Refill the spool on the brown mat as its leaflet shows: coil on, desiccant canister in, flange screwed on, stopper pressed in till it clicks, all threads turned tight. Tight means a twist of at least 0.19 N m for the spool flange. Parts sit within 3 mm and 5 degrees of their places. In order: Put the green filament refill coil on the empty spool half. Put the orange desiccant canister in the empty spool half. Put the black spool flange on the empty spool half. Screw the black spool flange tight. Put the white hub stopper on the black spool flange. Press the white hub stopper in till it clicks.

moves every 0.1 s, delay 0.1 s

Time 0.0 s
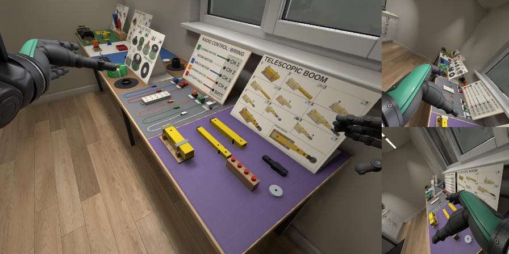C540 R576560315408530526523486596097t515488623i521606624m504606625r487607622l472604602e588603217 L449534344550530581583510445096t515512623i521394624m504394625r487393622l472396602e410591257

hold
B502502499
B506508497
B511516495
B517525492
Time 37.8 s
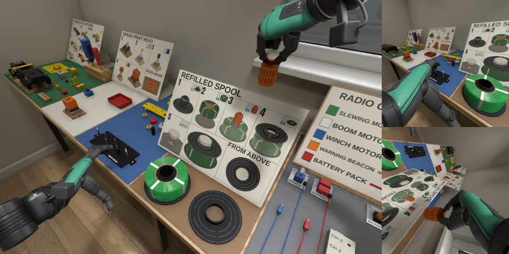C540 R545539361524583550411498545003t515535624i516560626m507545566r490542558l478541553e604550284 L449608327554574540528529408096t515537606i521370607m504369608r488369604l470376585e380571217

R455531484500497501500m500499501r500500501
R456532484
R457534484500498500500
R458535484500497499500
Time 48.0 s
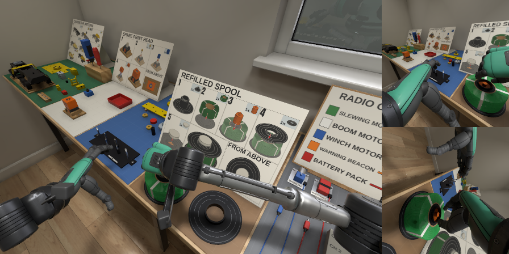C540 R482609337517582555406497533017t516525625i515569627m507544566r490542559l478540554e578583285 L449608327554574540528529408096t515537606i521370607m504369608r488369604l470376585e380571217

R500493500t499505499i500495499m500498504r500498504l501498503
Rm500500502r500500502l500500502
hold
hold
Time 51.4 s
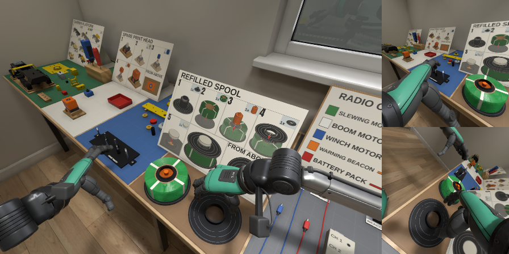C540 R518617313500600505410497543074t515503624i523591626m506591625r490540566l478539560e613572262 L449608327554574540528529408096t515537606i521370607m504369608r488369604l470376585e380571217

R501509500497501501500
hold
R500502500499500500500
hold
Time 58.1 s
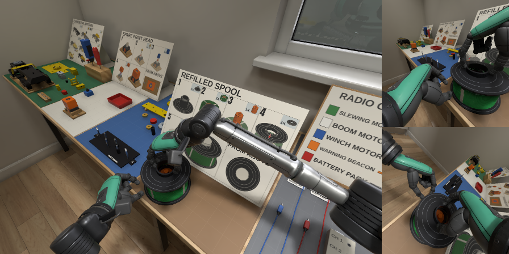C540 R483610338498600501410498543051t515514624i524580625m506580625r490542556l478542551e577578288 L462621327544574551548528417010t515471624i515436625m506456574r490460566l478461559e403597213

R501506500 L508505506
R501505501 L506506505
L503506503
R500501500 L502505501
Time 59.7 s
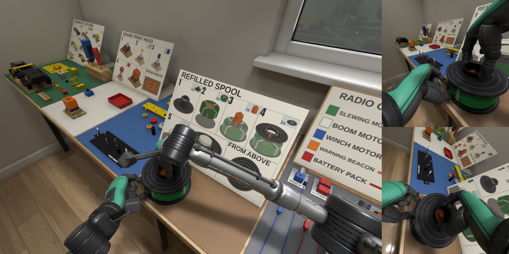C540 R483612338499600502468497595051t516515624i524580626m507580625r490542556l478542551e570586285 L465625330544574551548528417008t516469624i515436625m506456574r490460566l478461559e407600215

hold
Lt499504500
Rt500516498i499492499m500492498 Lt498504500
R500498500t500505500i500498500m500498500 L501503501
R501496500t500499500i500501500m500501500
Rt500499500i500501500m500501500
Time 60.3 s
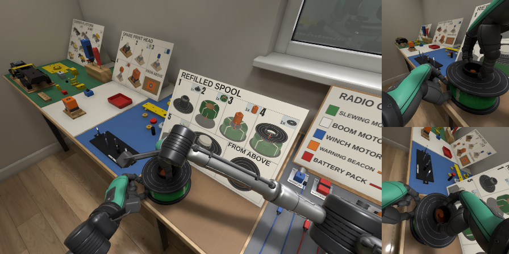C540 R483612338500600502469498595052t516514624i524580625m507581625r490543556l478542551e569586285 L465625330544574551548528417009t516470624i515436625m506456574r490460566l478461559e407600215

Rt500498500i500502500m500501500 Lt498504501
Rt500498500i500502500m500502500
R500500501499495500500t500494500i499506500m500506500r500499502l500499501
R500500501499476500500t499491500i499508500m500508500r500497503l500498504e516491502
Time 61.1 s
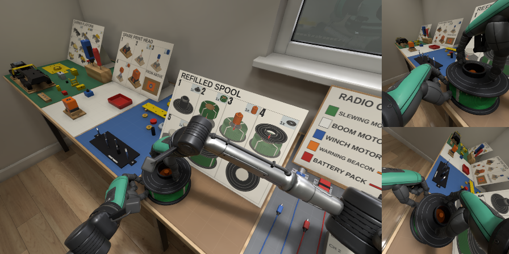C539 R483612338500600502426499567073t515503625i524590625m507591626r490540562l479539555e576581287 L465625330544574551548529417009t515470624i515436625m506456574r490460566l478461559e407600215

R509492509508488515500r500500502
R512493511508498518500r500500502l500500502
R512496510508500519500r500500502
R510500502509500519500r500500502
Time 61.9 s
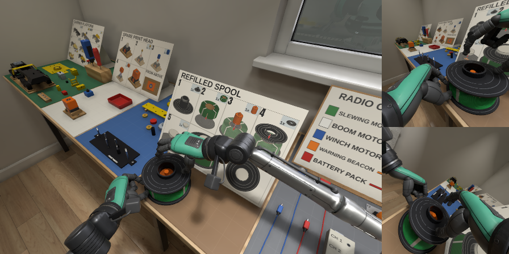C539 R487608339460589521420454538071t514504625i524590625m507590626r490540566l478540559e593586272 L465625330544574551548529417009t515470624i515436625m506456574r490460566l478461559e407600215

R459502482
R454503500t502498500
R458503516t502498500
R468503531
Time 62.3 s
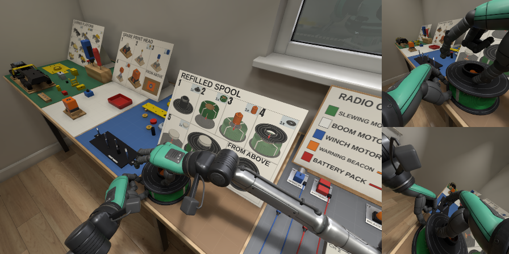C539 R472607331455586523422449537071t514505625i524590625m507590626r490540566l478540559e584593271 L465625330544574551548529417009t515470624i515436625m506456574r490460566l478461559e407600215

R482503540t502497500
R500503544 Lt497507501
R516503541500500500500
R531503531t498496499
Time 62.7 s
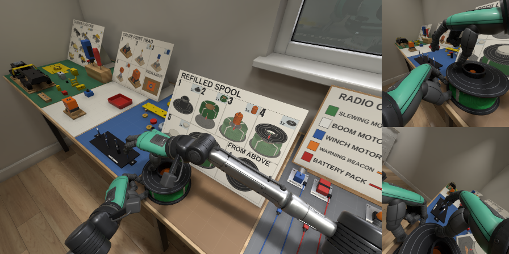C539 R464608346455586523422450537071t518505625i524590625m507590626r490540566l478540559e574589280 L465625330544574551548529417009t515470624i515436625m506456574r490460566l478461559e407600215

R541503518t497495499
R545503501t496494499
R542503485
R532503469t497494499
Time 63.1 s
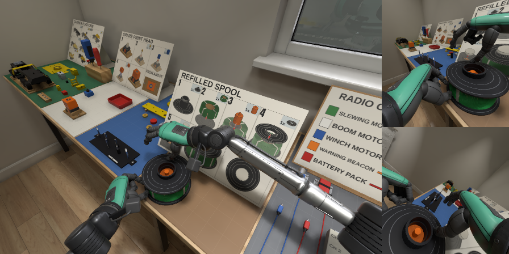C540 R479608354455586523422449537070t516505624i524590625m507590626r490540566l478540559e582586280 L465625330544574551548529417009t515471624i515436625m506456574r490460566l478461559e407600215

R518503459
R500503456t499493500
R484503459
R469503469t501494500
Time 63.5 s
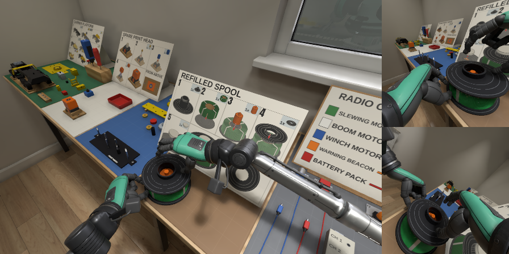C539 R487608339455586524422449537072t513504624i524590625m507590626r490540566l478540559e594586270 L465625330544574551548529417009t515470624i515436625m506456574r490460566l478461559e407600215

R459503482
R455504499499500500500t503495499
R458504516
R468504531t503497500
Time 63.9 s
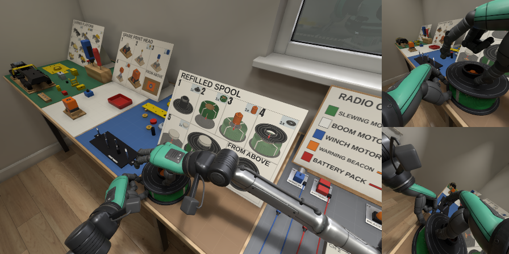C539 R472608331455586523422450537075t513501624i524590625m507590626r490540566l478540559e584593271 L465625330544574551548529417009t515470624i515436625m506456574r490460566l478461559e407600215

R481504540t502498500
R500504544t500499500
R516504541
R532504532t497498500
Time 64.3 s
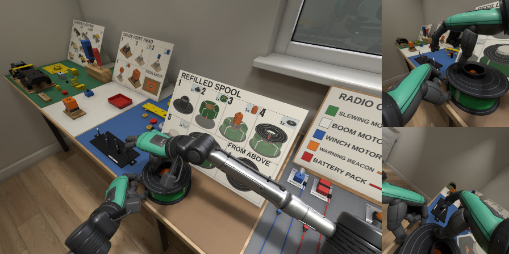C539 R464608345455587522422450537073t518503624i524590625m507590626r490540566l478540559e573590280 L465625330544574551548529417009t515471624i515436625m506456574r490460566l478461559e407600215

R541503519t496496500
R545503501
R542503484t497495500
R532504469
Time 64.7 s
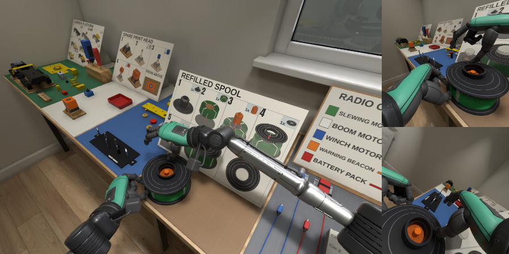C540 R479608354455586523422449538071t516504625i524590625m507590626r490540566l478540559e582586280 L465625330544574551548529417009t515471624i515436625m506456574r490460566l478461559e407600215

R519504460t498495499 Lt496507501
R500503456t498494499
R484503459t499493499
R469503468
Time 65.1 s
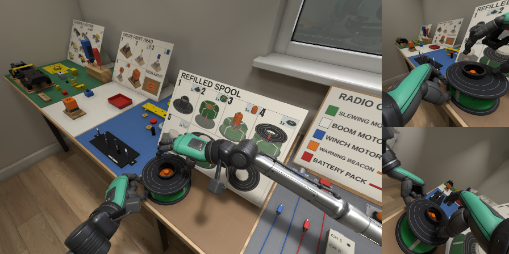C539 R487608339455586524422449537071t513505624i524590625m507590626r490540566l478540559e594587270 L465625330544574551548529417009t515471624i515436625m506456574r490460566l478461559e407600215

R459503482t502494500
R455503499t504495500
R458504515
R468504531t503497500
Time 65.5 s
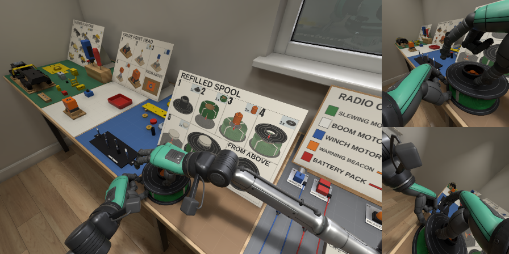C539 R472608331455586523422450537075t513501624i524590625m507590626r490540566l478540559e584593271 L465625330544574551548529417009t515470624i515436625m506456574r490460566l478461559e407600215

R481505540t502498500
R499505544t501499500 Lt497508502
R516505541t498499500
R531504532t497497499
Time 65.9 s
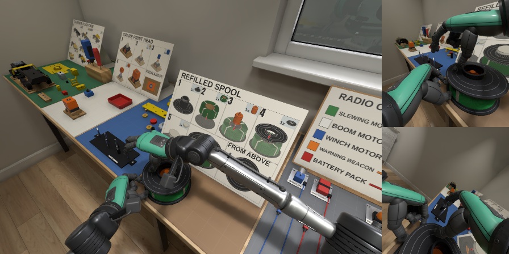C539 R464608345455587522422450537073t519503625i524590625m507590626r490540566l478540559e573590280 L465625330544574551548529417009t515471624i515436625m506456574r490460566l478461559e407600215

R541503519t496495499
R545503501t496495499
R543503485t497495499 Lt497507500
R532503470t498495499
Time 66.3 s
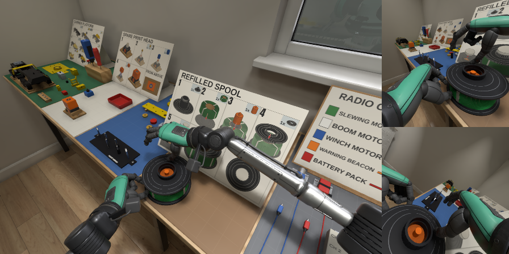C540 R479608354455586523422449538071t516505624i524590625m507590626r490540566l478540559e582586280 L465625330544574551548529417010t515471625i515436625m506456574r490460566l478461559e407600215

R518503460499499499500t498494499
R499504456497499496500
R485505461495500492500
R481503476493500487500t502495500
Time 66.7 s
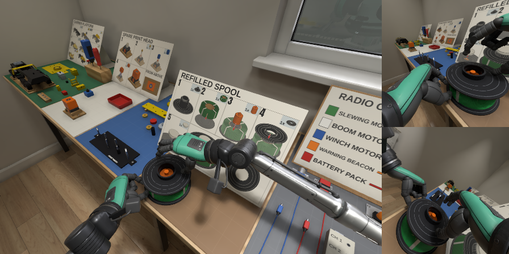C539 R487609339457587522421451537072t512503624i524590625m507590626r490540566l478540559e594587271 L465625330544574551548529417009t515471624i515436625m506456574r490460566l478461559e407600215

R485502492491500483500
R493502506491500482500t504497500
R499503513491500482500t502503501
R502506515491500482500t501504501
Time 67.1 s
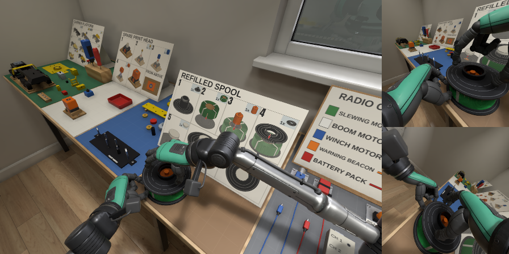C540 R482610333477597512413474542077t514499624i524590625m507590626r490540566l478540559e586586278 L465625330544574551548529417010t515471624i515436625m506456574r490460566l478461559e407600215

R502507514492500484500
R501504508495500490500
hold
hold
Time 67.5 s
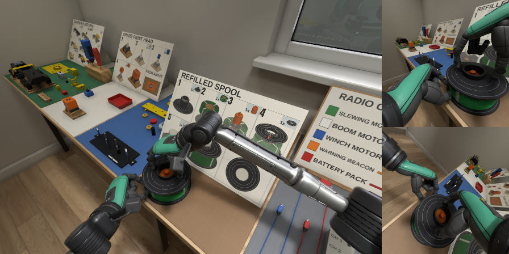C540 R483613338498600502410497544073t515503625i524590625m507590626r490540566l478540559e577581286 L465625330544574551548529417010t515471624i515436625m506456574r490460566l478461559e407600215

R500500501
R500503501500503500500t500505500i500494500m500494500 L501504500
R500504501500505500500t500511500i500488500m500488500 L501505500
R500503500500504500500t500511500i500488500m500488500
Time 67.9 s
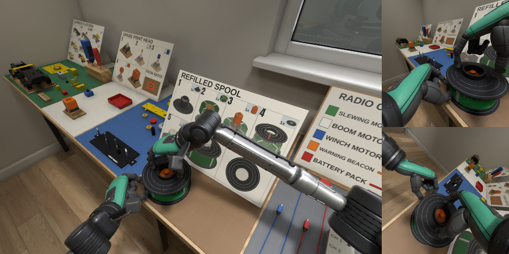C540 R483613338498600501411498545071t515504625i524589625m507589626r490540566l478540559e577581286 L465625330544574551548529417010t515471624i515436625m506456574r490460566l478461559e407600215

Rt500510500i500494500m500495500
Rt499500500i500499500m500498499
Rt500510499i499494499m500493498r500500498l501500499 Lt496507501
Rt501521497i499489499m499488497r500500497l501500497
Rt502526495i499486498m499485496
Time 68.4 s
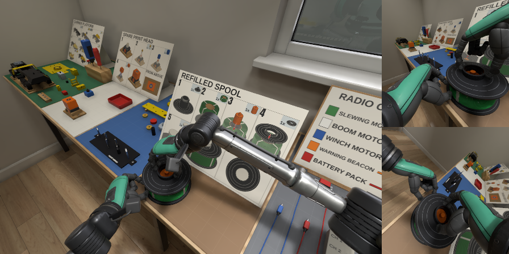C539 R483614338498600502412498548053t515513625i524580625m507581625r490540565l479540558e577582286 L465625330544574551548529417009t515471624i515436625m506456574r490460566l478461559e407600215

Rr500500497l500500498
R501500501500503500500t502528494i498483497m500482496r500500497l500500498
R501500501500516500500l500500498
R501500501500531500500r500500497l501501498
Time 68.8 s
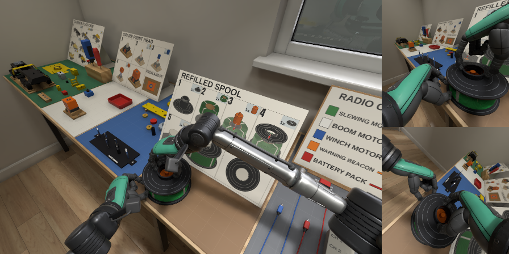C539 R483614338498600501414498551051t514515624i524579625m506580625r490540561l479540555e577582286 L465625330544574551548529417009t515471624i515436625m506456574r490460566l478461559e407600215

R501501501500541499500
R502500501500542499500t505528494r500501497l500501498
R502500501501528500500
R501500501501512500500t509529494r499501498l500500498 Lt496507501
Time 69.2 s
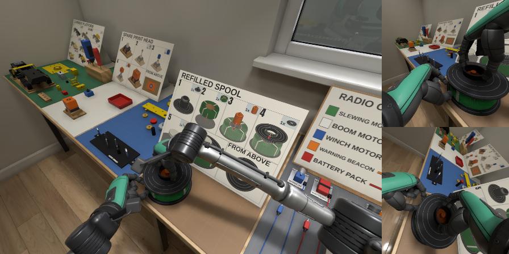C539 R483614338499600502452498587050t511514624i525578625m507579626r491541558l479541553e572586284 L465625330544574551548529417009t516470624i515436625m506456574r490460566l478461559e408600215

hold
Rt511530494r500501499l500501499
R501500501500504500500 Lt496507501
R501500501500519500500 Lt495507501
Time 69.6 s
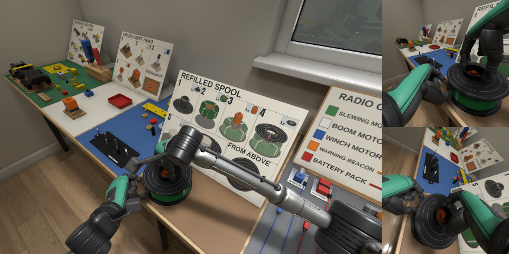C539 R483614338500600502456498590050t511514624i525577625m507579626r490542557l478541551e571587283 L465625330544574551548529417009t516470624i515436625m506456574r490460566l478461559e407601215

R500500501500533500500t512530494r499501499
R499500501500527500500
Rt512530494i497487498m499486496
Lt495509502
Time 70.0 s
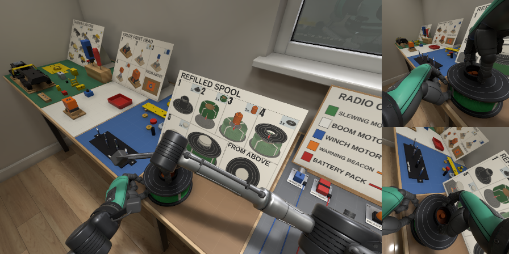C539 R483614338500600502486498599050t511512624i525576625m507578626r490543556l478542551e564589283 L465625330544574551548529417008t515469624i515436625m506456574r490460566l478461559e408601215

Rt514529494i497488498
R499500502500504500500m499487496
R499500502500520500500t515529494e482500503
R499500501500534500500m499487497 Lt496510501
R498500500500527500500t516530494m499488497 Lt496511501
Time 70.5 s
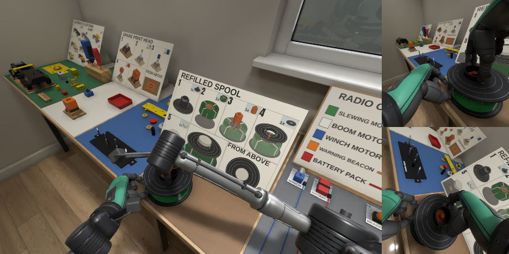C539 R483614338500600502497498600051t511511624i525576625m507577625r489543556l478542551e561589283 L465625330544574551548529417007t515469625i515436625m506456574r490460566l478461559e407601215

R498500501500512499500t511532494i497488498
Rt512533493 Lt497512501
Rt514533493
Rt514532493 Lt497512501
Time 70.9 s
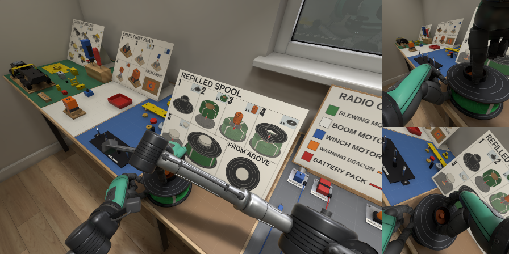C540 R484614338501600502520498598051t513511624i523576625m506576625r489543556l478542551e555590283 L465625330544574551548529417008t514469624i515436625m506456574r490460566l478461559e407601215

L501507500t497513501
R498500502500502500500 L502508500
R498500503500508500500 Lt497513502
R498500503500515500500t515531494 L502508500
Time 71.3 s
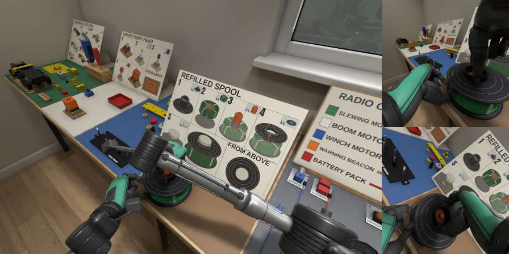C539 R484614338502600502520498598051t513511624i523576625m506576625r489543556l478542551e555590283 L465625331544574551548529417008t515469623i515436625m506456574r490460566l478461559e407601215

R498500503500519501500
R498500502500519500500
R499500502500513500500t513529494i498490498m499489497 Lt497514503
Rt512528494
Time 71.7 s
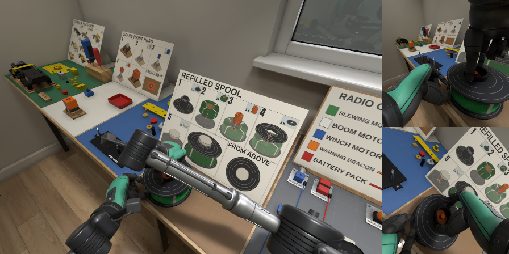C539 R483614338501600501540498592051t516511625i523575625m506578625r489543556l478542551e548590283 L465625331544574551548529417007t515469623i515436625m506456574r490460566l478461559e408601215

Rt503525495m499488497 Lt496514503
Rt501524495 Lt496515502
Rt500518497i499494499m500491498 Lt496519502i500497500
R501499501t500506500i500498500m500497500 Lt496526501i500491500
